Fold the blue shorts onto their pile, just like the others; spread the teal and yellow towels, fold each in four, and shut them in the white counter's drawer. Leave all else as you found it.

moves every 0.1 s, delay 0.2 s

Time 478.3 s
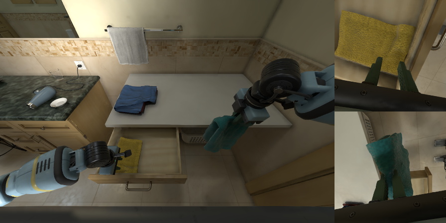C546 R567590321500598521500521402010e630544267 L438649300500598519500519402033e372587252 E500546

L500487501
L500493501
hold
hold
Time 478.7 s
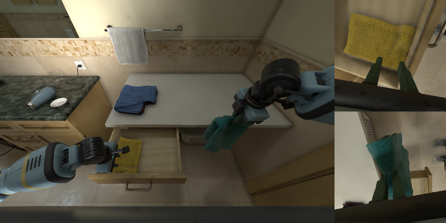C546 R567590321500598521500521402010e630544267 L438643301500598521500521402033e371586252 E500546

R493500500501500500500 L499499500501500500500
R486500501503500500500 L497498500
R479499503504500500500 L494496501
R474499503504501501500 L492495501
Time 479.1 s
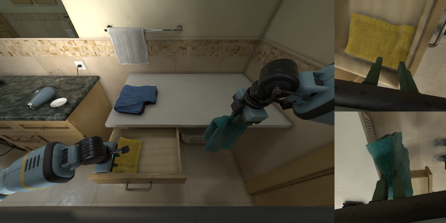C546 R564590321501597523501523403010e629544269 L438642301500598521500521402033e370585252 E500546

R471500503505501501500 L492495501501500500500
R471500503505500500500 L492495501
R471500504505500500500 L491495501501500500500
R471500504505500500500e481497518 L492495501
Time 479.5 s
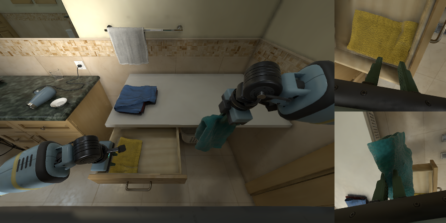C546 R552590323500596529500529404010e622545276 L434640301500598522500522402033e368582250 E500546

R472500504505500501500 L492495501501499500500
R472500504505500501500 L492495501
R472501503505500500500 L493496500501500500500
R471500503506500500500 L492496501
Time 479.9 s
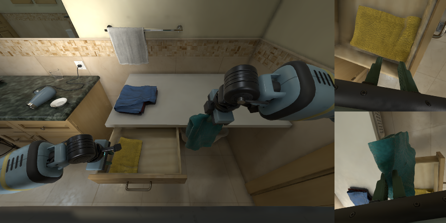C546 R540590325500593536500536407010e614544284 L431638302500597524501524403033e366579248 E500546

R471500504506500500500 L492496501501500500500
R470501504505500500500 L492495500
R470501504505500501500 L492496500501500500500
R469502504505500501500 L492496501
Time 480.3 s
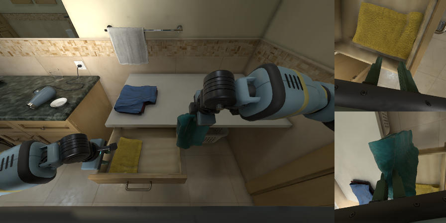C546 R527590326500590543500543410010e603545291 L427636302500597525501525403033e364576246 E500546

R468503504505500500500e470498513 L492496500
R468503504505500500500 L493496500501500500500
R468503504505500500500 L492496501
R469505504505500500500 L492496501
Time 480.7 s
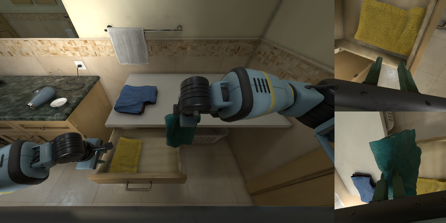C546 R513591328500587549500549413010e590545297 L424634302500597526501526403033e362573244 E500546

R471505504505500500500 L493496500501500500500
R473505504505500500500 L493496500
R476506505505500501500 L493497500
R478507506505500501500 L492497500501500500500
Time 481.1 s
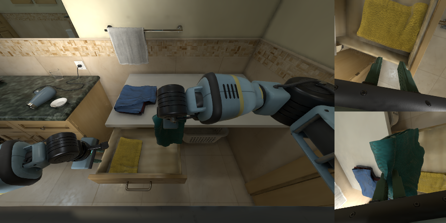C546 R500594330500584555500555416010e577546301 L421633302500596527501527404033e360570242 E500546

R481510506505499500500 L492497500
R484514506505499500500 L493497500
R486520507506500500500 L493497500
R488525508506500500500 L493497500
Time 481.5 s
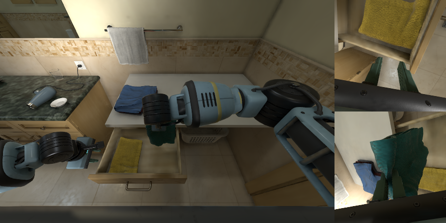C546 R491599333500580560501560420010e568549301 L417631302500596528501528404033e358567239 E500546

R491527509506500500500 L493498500
R494526511505500501500 L495499500
R497524514504500501500 L497500500
R499521518503500500500 L498500500
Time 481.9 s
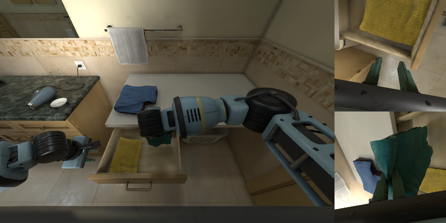C546 R487610337500575567500567425010e563556301 L415630302500596528501528404033e357565238 E500546

R500520520503500500500 L498500500
R500520521
R500520521502500500500 L499500500
R500519519 L498500500
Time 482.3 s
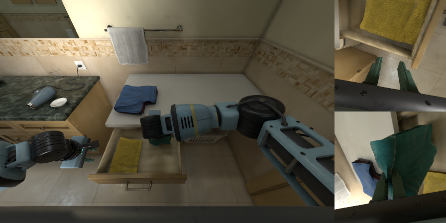C546 R487619346500572569500569428010e561561300 L414630303500596528501528404033e357565237 E500546

R500517515
R500512510
R500506505
hold
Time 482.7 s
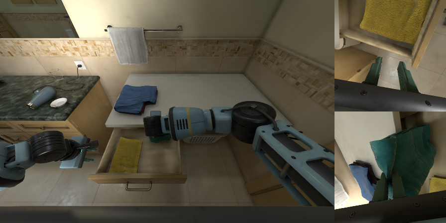C546 R487627352500572570500570428010e559565299 L413630303500596528501528404033e357564237 E500546

hold
hold
hold
hold
